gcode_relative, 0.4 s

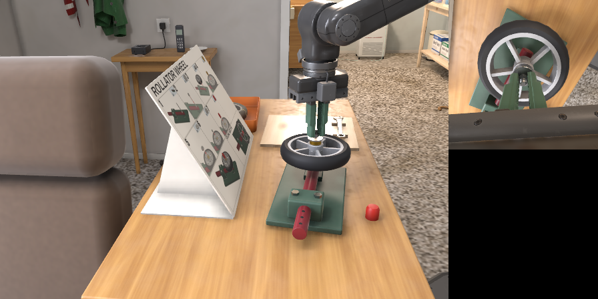R 649 0 128, 0 0 -100, -99 -13 0, 12. Camera 952 790 457, -12 -91 -41, -99 15 -4

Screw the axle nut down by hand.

G91 G1 X0.1 Y0.1 Z0.0 A-0.1 B0.0 C-46.5 S0.0
